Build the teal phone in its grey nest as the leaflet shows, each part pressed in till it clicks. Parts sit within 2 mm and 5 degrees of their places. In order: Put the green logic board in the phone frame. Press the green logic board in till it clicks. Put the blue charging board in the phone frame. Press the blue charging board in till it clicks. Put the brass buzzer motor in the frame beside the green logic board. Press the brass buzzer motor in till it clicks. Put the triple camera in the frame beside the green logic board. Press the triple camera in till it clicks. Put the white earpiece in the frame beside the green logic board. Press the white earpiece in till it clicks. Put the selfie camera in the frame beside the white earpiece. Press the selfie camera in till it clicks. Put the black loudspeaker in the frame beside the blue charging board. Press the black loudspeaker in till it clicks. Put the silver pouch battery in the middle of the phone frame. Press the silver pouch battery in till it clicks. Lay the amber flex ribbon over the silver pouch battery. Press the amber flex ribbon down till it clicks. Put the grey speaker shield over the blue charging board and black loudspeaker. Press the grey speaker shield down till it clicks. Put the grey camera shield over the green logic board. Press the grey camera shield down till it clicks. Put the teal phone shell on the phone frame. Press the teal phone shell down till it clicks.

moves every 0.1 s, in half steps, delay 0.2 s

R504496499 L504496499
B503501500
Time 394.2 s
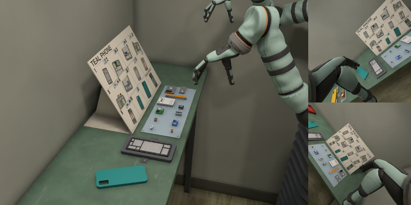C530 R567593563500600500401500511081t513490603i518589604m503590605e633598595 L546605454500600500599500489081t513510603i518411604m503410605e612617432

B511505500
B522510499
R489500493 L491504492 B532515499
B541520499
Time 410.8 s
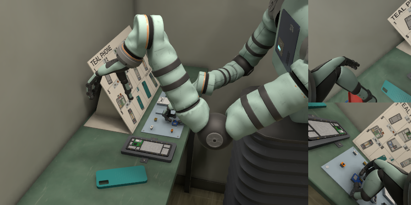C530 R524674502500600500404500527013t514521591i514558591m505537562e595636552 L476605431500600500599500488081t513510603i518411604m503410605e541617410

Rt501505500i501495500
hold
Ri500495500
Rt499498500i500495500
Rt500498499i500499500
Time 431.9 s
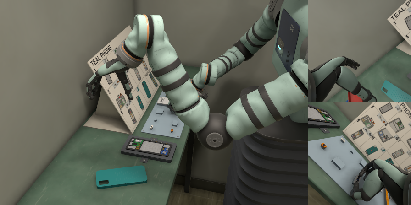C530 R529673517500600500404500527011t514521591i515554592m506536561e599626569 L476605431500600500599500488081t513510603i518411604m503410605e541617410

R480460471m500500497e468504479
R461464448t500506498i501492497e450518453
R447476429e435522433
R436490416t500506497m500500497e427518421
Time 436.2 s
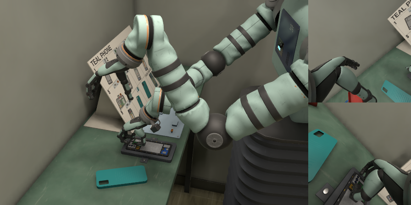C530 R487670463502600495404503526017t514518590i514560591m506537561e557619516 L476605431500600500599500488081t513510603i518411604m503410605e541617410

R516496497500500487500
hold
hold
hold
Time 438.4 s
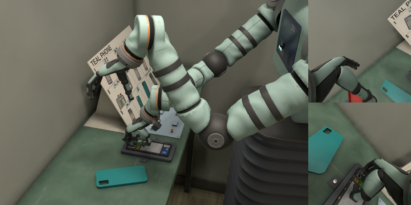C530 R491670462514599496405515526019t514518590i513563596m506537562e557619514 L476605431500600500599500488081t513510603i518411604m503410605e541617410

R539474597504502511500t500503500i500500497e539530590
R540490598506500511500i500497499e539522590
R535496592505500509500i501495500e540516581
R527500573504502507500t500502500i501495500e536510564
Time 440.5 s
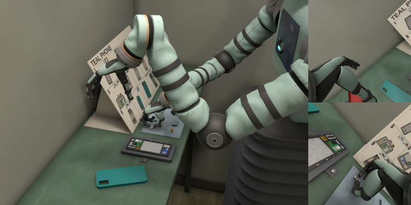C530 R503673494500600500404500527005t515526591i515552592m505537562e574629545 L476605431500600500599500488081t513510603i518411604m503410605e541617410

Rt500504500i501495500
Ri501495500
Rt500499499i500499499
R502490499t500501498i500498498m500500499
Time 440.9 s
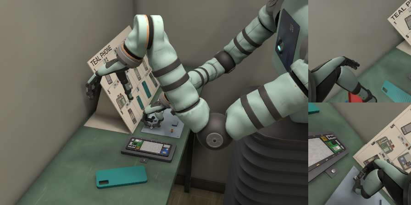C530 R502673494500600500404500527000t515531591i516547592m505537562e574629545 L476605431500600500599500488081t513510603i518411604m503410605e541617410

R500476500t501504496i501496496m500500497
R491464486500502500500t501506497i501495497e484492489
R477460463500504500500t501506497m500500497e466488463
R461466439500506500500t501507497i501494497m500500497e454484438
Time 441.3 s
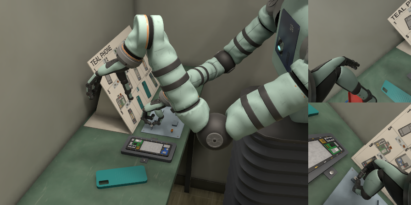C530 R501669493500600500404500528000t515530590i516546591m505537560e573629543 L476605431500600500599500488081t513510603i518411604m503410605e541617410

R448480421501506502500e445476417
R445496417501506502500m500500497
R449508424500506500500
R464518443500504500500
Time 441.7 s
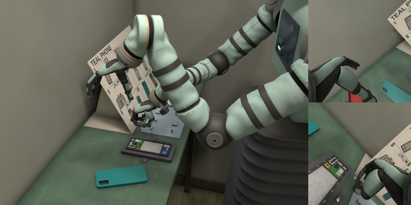C530 R492665480500600500405500531000t515530591i516546592m505537558e565626532 L476605431500600500599500488081t513510603i518411604m503410605e541617410

R481526468499502503500m500500498
R494522489499502503500
R502510499
Rm500501498
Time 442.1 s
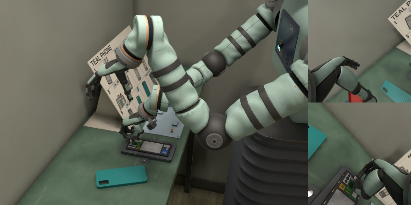C530 R485670469501600501406500534000t515530591i516546592m505537555e558620517 L476605431500600500599500488081t513510603i518411604m503410605e541617410

hold
hold
R501500502496498501500
R499502503492498501500
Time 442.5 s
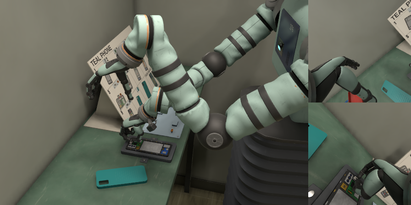C530 R485671469500600500406500535000t515530591i516546592m505538553e558620516 L476605431500600500599500488081t513510603i518411604m503410605e541617410

R501502504494500500500
R503502501t501505498i501496498
Rt500502499i500498499
R503498501t500499500i500501500
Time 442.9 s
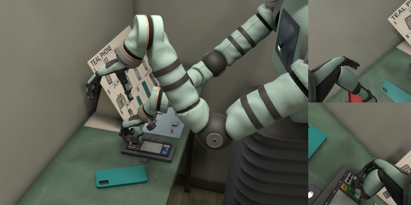C530 R485672469500600496406501534000t515531591i516546592m505538553e558620518 L476605431500600500599500488081t513510603i518411604m503410605e541617410

Rt500498500
Rt500497500i500503500
Rt500496500i499506500m500499503
Rt500498500m500500505
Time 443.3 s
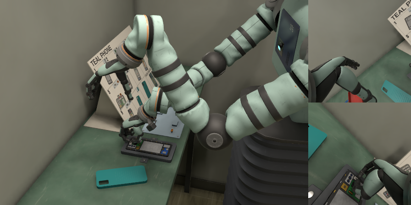C530 R485672469500600496406501534000t515530591i516546592m505538553e558620518 L476605431500600500599500488081t513510603i518411604m503410605e541617410

Rm500500505
Rm500500505
R502492499m500499504
R504488499t500498500i500502500m500499504
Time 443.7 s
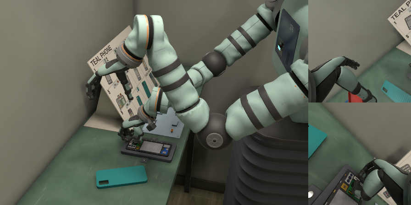C530 R485672469500600496406501534005t515527591i515552592m505538558e558620518 L476605431500600500599500488081t513510603i518411604m503410605e541617410

R509488497497500491500t500497500i499503500
R515490495495500480500t500497500
R519494494497498478500
R519496494498498482500e492490490
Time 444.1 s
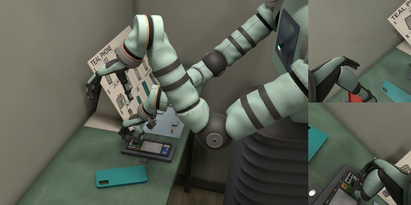C530 R486671468507600495406509534008t515525591i515555592m505536562e558620517 L476605431500600500599500488081t513510603i518411604m503410605e541617410

R513496496499500490500e492492494
hold
hold
R503496501500500500500
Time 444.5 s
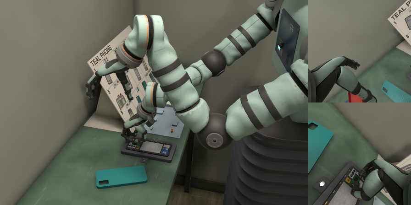C530 R489670467516599494407517533009t515524591i514555592m505537562e557619516 L476605431500600500599500488081t513510603i518411604m503410605e541617410

R503498501
R503506501
R503516501
R503522501
R504528501
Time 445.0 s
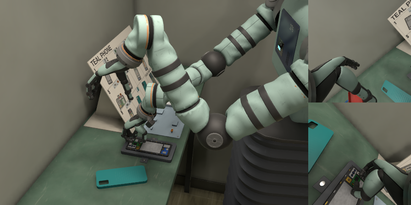C530 R489671467516599494407517533009t515524591i515555591m505537562e557619516 L476605431500600500599500488081t513510603i518411604m503410605e541617410

R506528500i499503503
R506528500i499505506
Ri498506508
R508522499i498508510
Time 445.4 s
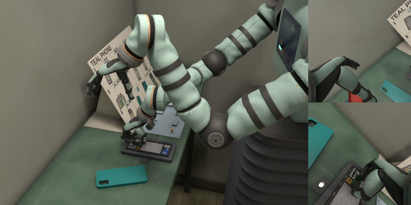C530 R488673467514599494407515533007t515524590i516551585m505537562e557619515 L476605431500600500599500488081t513510603i518411604m503410605e541617410

Ri497510511
Ri497512511
R509524501i497514512
Ri497515512
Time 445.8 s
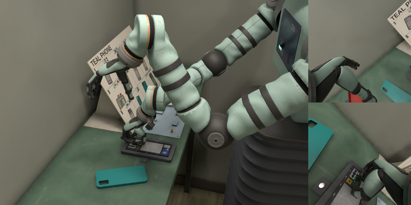C530 R488673467514599494407515533007t515524591i516550586m505537562e557619515 L476605431500600500599500488081t513510603i518411604m503410605e541617409

Ri497515511
Ri497516510
R498500501500500500500i497517510
R501492502501500496500i496517509
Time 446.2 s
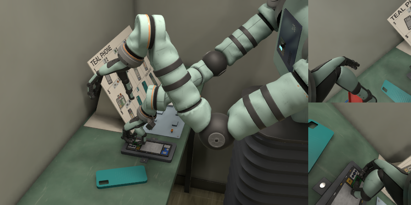C530 R488673467513599494407515533007t515524591i516550588m505537562e557619515 L476605431500600500599500488081t513510603i518411604m503410605e541617409

R508490506t500501500i498509505 L498498501
R524476515504498499500t500502499i500498499
R542456530504498505500t500504498i501491495m500500499
R561456543503498508500t501506498i503486493m500500497
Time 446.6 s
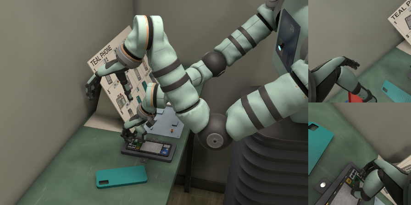C530 R489670467514599494407515533011t515524591i513560596m505537562e557619515 L475605431500600500599500488081t513510603i518411604m503410605e541617410

R577474552505496509500t500499501i501497498m500500499
R582490557505496509500t500497501i500501500m500500501e560540566
R581496557505496509500t500499500i500501500m500500501e561534568
R574498551505496509500t500503498i500497498m500500498e560526560
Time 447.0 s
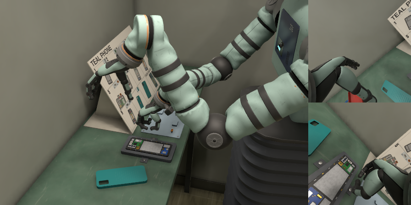C530 R502663477508600497405508531003t515527590i516549591m505536560e567628526 L476605431500600500599500488081t513510603i518411604m503410605e541617410

R566500545504496507500t500505498i500495498
R550502536504498505500t500500501i500502501m500500502
R535504522i499504502m500500502
R520502510
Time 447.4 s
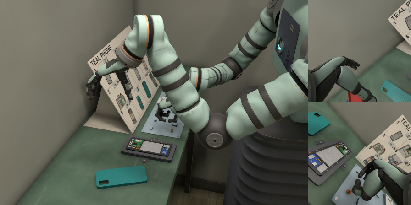C530 R518663488501600500404501528000t515529589i516548590m506536559e582635542 L476605431500600500599500488081t513510603i518411604m503410605e541617410

R508500504502500499500m500500501
hold
hold
R503518497498498501500
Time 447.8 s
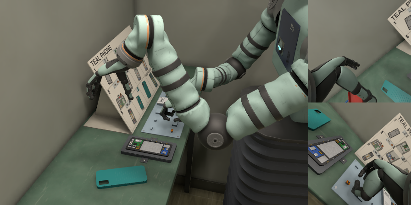C530 R520664490501600501404500528005t515527590i515552592m506536562e585635543 L476605431500600500599500488081t513510603i518411604m503410605e541617410

R504538494
R503540497499498503500
R502532499e494494513
R503518501
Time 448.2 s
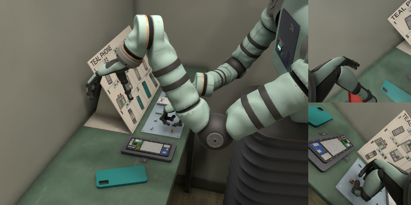C530 R520671489500600500404500527005t515527590i515552592m506536562e585635544 L476605431500600500599500488081t513510603i518411604m503410605e541617410

hold
hold
Rt500503500i500497500
Rt500505500i501495500
Rt500505500
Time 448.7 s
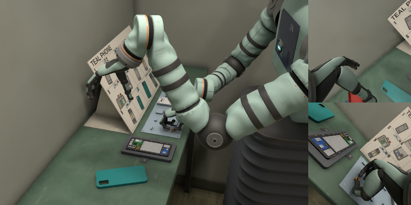C530 R520673489500600500404500526005t515527590i515552592m506536562e584635546 L476605431500600500599500488081t513510603i518411604m503410605e541617410

Rt500504500i501495500
Ri501495500
Rt500498500i500499500
Rt500501498i500498498
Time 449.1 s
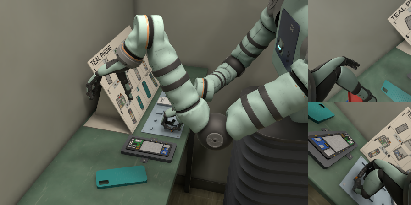C530 R520673489500600500404500526000t515531591i516547592m506536562e584635546 L476605431500600500599500488081t513510603i518411604m503410605e541617410

Rt500503497i500497497m500500498
R502496499m500500497
R500484500t501505498i501496498
R497472497i501495498m500500497
